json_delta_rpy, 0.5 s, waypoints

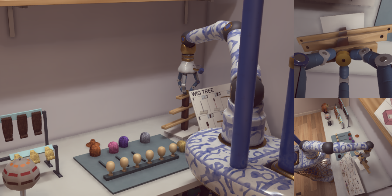R 615 -228 219, 0 0 -100, 43 90 0, 27, tips 0 -22 145, 18 12 145, -17 12 145. Base. Camera -736 963 747, 78 -55 -30, -58 -82 1

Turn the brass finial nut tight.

{"arm": {"position": {"x": -0.1, "y": -0.5, "z": 2.8}, "rotation": {"roll": 0.0, "pitch": 0.0, "yaw": -0.1}, "grip": 0.22, "thumb": {"thumb_x": 0.0, "thumb_y": -2.2, "thumb_z": 0.5}, "index": {"index_x": 2.7, "index_y": 1.0, "index_z": 0.9}, "middle": {"middle_x": -3.7, "middle_y": 1.0, "middle_z": 0.2}}, "base": {"forward": 0.2, "left": 0.0, "turn_left": 0.0}}
